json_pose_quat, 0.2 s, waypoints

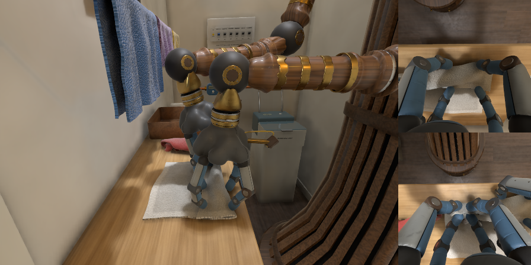R 507 96 909, -29 0 -96, 68 70 -21, 19, tips 0 -21 177, 18 0 176, 0 18 176, -18 1 176. L 507 228 884, 9 0 -100, -71 71 -6, 77, tips 0 48 179, 49 0 179, 0 -48 179, -48 0 179. Base. Camera 534 632 1202, 3 -93 -36, -100 -2 -3
{"right": {"position": [0.507, 0.096, 0.909], "rotation": [0.137, -0.380, -0.913, 0.057], "gripper": 0.019, "thumb": [0.000, -0.021, 0.177], "index": [0.018, 0.000, 0.176], "middle": [0.000, 0.018, 0.176], "ring": [-0.018, 0.001, 0.176]}, "left": {"position": [0.507, 0.228, 0.884], "rotation": [0.042, -0.383, 0.923, -0.017], "gripper": 0.077, "thumb": [0.000, 0.048, 0.179], "index": [0.049, 0.000, 0.179], "middle": [0.000, -0.048, 0.179], "ring": [-0.048, 0.000, 0.179]}, "base": [0.000, 0.000, 0.000]}

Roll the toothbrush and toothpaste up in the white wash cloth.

{"right": {"position": [0.507, 0.096, 0.908], "gripper": 0.005, "thumb": [0.000, -0.019, 0.176], "index": [0.016, 0.000, 0.175], "middle": [0.000, 0.016, 0.176], "ring": [-0.016, 0.000, 0.175]}, "left": {"position": [0.507, 0.227, 0.881], "gripper": 0.073, "thumb": [0.000, 0.046, 0.179], "index": [0.047, 0.000, 0.179], "middle": [0.000, -0.046, 0.179], "ring": [-0.046, 0.000, 0.179]}}
